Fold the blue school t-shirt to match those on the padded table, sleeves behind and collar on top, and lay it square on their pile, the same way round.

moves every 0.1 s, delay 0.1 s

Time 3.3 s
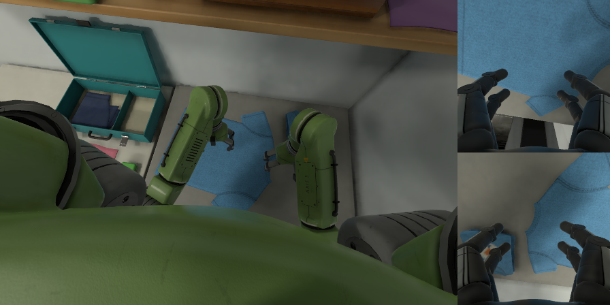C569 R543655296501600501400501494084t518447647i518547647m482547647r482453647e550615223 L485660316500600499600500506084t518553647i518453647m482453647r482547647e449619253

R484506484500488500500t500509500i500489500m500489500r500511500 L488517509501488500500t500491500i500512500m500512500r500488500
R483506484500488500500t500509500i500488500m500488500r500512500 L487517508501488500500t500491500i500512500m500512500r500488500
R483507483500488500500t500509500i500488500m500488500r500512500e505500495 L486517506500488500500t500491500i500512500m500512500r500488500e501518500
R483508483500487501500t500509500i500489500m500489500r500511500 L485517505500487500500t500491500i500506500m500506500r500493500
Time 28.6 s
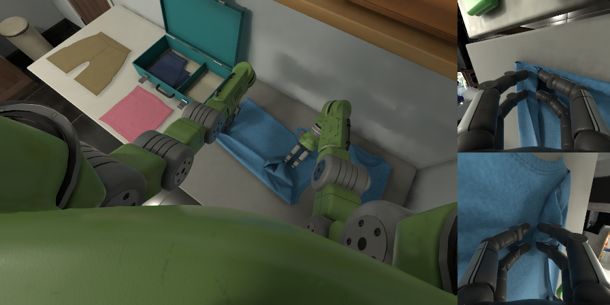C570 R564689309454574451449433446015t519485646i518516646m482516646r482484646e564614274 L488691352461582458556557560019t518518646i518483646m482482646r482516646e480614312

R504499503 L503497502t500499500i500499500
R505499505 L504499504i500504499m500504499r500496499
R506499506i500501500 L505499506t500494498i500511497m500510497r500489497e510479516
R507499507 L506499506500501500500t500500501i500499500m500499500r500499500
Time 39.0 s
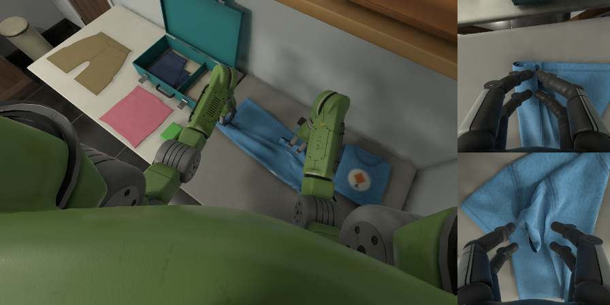C569 R571676325501600500431500428053t519466647i518534647m482534647r482466646e552624251 L494685358500600500569500572003t518510647i518491646m482490646r482509647e464619286

hold
hold
L499500499
Rt500502500i500498500m500498500r500502500
R500500499t500505500i500495500m500495500r500505500
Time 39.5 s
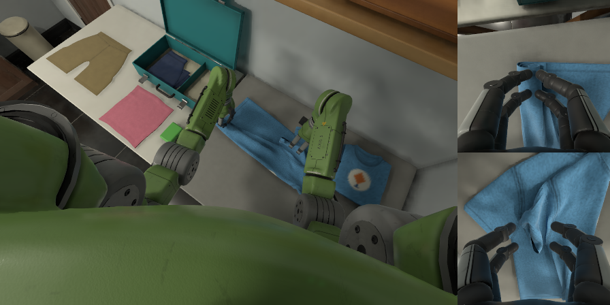C569 R572676325501600499431500428053t519466647i518534647m482534647r482466646e552624252 L493686356500600500569500572004t518510647i518490646m482490647r482510647e463620285

R502502500 L500501499
R504504501t500505500i500494500m500495500r500505500 L500502499
R504506501t500501500i500498500m500498500r500502500 L499502499
R504507500t500508498i500488497m500488497r500512497 L499503499
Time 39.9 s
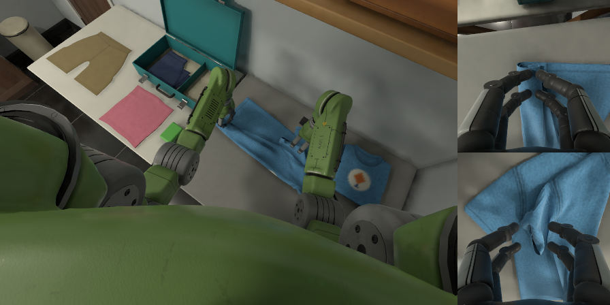C569 R574678326501600499431500428042t519471647i518529647m482529647r482471647e553624252 L493686356500600500569500572004t518510647i518490646m482490647r482510647e463620285

R504508500t500502500i500498500m500497500r500503500 L499503498
R504509500t500507499i500490498m500491498r500508498 L499503498
R504511500t500498501i500503501m500503501r500497501 L499503498
R504512500r500497501 L499503499
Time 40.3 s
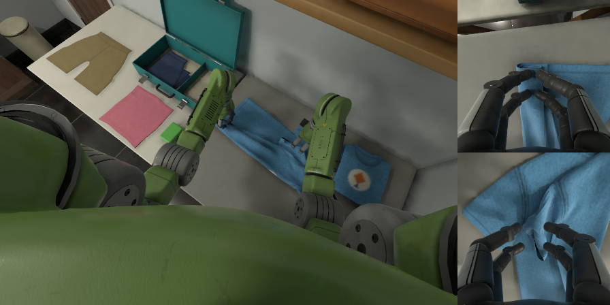C569 R575682326501600499431500428029t519477646i518522646m482522646r482478645e553625253 L492688356500600500569500572004t518510647i518490646m482490647r482510647e463621285

R503512500i500505501 L499503499
R502512501 L499503499
R502513500 L499503499
R501513499m500501500 L499503499
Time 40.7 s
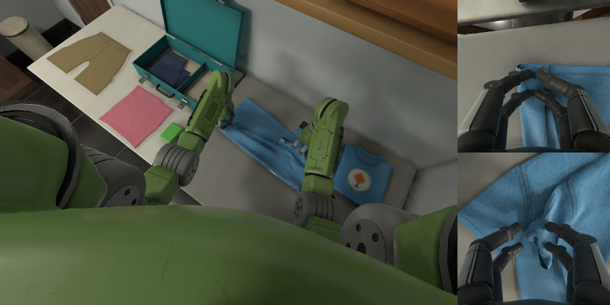C569 R577687327501600499431500428036t519474647i518526647m482526646r482474646e554627253 L492689356500600500569500572004t518510647i518490646m482490647r482510647e463621285

R500512499 L499503498
R500510500 L499503499
R500509499 L499502499
R500506499
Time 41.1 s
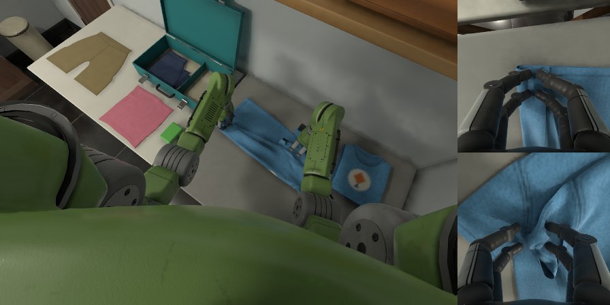C569 R577693327501600499431500428036t519474647i518526647m482526646r482474647e554629254 L492691356500600500569500572004t518510647i518490646m482490647r482510647e463622285

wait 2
Ri500501500
Rt500501500i500499500m500500501r500501500
Rt500505500i500495500m500496501r500505500
hold
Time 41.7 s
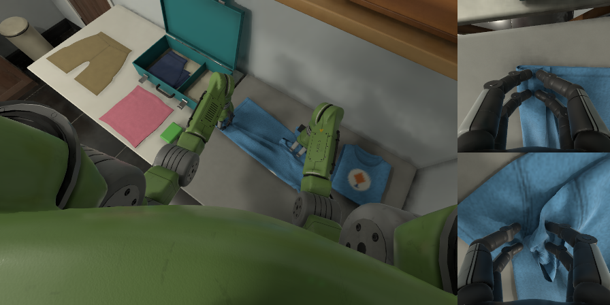C569 R577693327500600499431500428036t519474647i518526646m482526646r482474647e554629254 L492691356500600500569500572004t518510647i518490646m482490647r482510647e463622285

Rt500505500m500495500r500505500
Rt500505500i500495500m500495500r500505500
Rt500505500i500495500m500494500r500505500
Rt500505500i500495500r500505500
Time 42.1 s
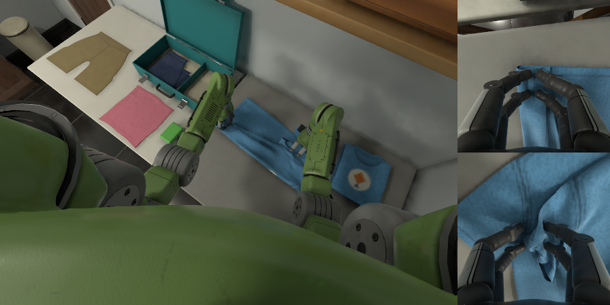C569 R577693327500600499431500428026t519480647i518522647m482524647r482479647e554629254 L492691356500600500569500572004t518510647i518490646m482490647r482510647e463622285

Rt500505500i500495500m500494500r500505500
Rt500505500i500495500m500494500r500505500
Rt500505500i500494500m500494500r500505500
Rt500505500i500494500m500494500r500505500
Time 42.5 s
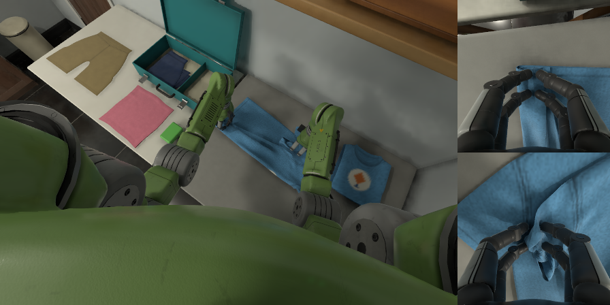C569 R577693327500600499431500428016t519486647i518518647m482520647r482485647e554629254 L492691356500600500569500572004t518510647i518490646m482490647r482510647e463622285

Rt500505500i500494500m500493500r500505500
Rt500505500i500494499m500493499r500505500
Rt500505500i500493499m500493499r500506500
Rt500505500i500493499m500493499r500506500
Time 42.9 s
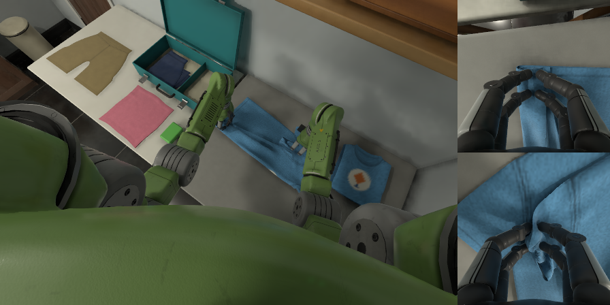C569 R577693327500600499431500428005t519493647i518514647m482516648r482490647e554629254 L492691356500600500569500572004t518510647i518490646m482490647r482510647e463622285

Rt500505500r500506500
Rt500505499i500498499m500498499r500507499
Rt500508496i500488495m500488495r500511495
Rt500517490i500473486m500474487r500525485
R500502499t500525484i500461477m500462478r500534476
